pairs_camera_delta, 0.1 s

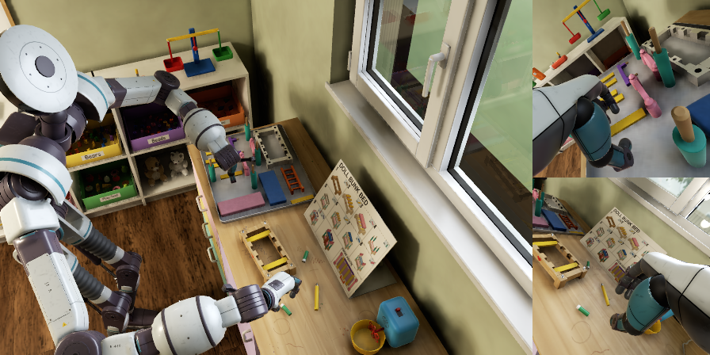R 51 376 1531, 16 59 79, 65 -66 36, 40, tips 22 27 153, 34 88 154, 9 88 154. L -155 -17 2174, 3 66 75, 26 72 -65, 35, tips 23 -20 140, 23 -96 142, 9 -54 93. Base. Camera 1564, -5 -70 -71

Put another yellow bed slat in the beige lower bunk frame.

R: position x=+0 y=+0 z=+0 grip=-1 thumb thumb_x=+0 thumb_y=+0 thumb_z=+0 index index_x=+0 index_y=+0 index_z=+0 middle middle_x=+0 middle_y=+0 middle_z=+0 | L: position x=-2 y=-5 z=+8 rotation rx=+4.8 ry=-1.9 rz=+0.4 grip=+1 thumb thumb_x=+0 thumb_y=+0 thumb_z=+0 index index_x=+0 index_y=+0 index_z=-1 middle middle_x=+0 middle_y=+0 middle_z=+0 | base forward=+0 left=+0 turn_left=+0.0
